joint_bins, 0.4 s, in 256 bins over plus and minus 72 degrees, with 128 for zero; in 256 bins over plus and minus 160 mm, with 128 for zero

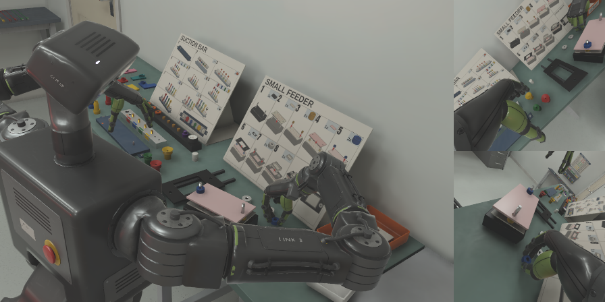R joints 79 44 -84 89 112 -64 -53, 483 -127 831, 0 1 -100, -1 100 1, 13, tips 16 33 125, 24 59 125, 6 62 126, -10 40 61, -21 40 55. L joints 98 91 -80 126 94 -69 11, 380 329 966, 0 0 -100, -90 43 0, 96, tips 15 9 124, 21 -103 125, 4 -102 125, -12 -103 122, -28 -102 104. Torso joints 320. Base. Camera -315 -624 1563, 66 56 -50, 67 -74 5

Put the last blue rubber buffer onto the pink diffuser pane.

143 133 132 140 129 123 154 0 128 128 128 128 128 128 128 128 128 128 128 127 128 128 127 128 128 128 128 128 128 128 255 128 128 128 128 128 128 128 128 128 128 128 128 128 128 128 128 128 128 128
